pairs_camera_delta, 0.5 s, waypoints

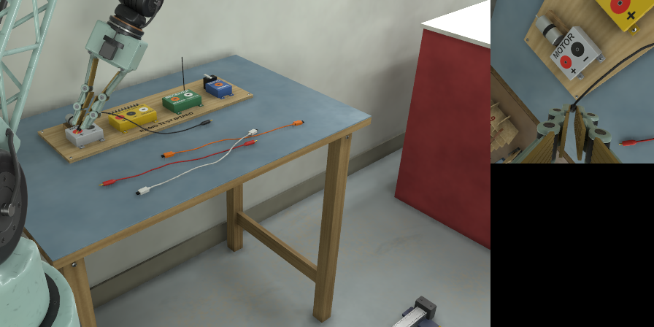R -407 -113 1442, -46 87 18, 88 47 1, 9. Camera 783, 0 -85 -53

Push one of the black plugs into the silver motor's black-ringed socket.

position x=-2 y=-44 z=+30 rotation rx=+30.1 ry=-13.2 rz=-12.3 grip=-9
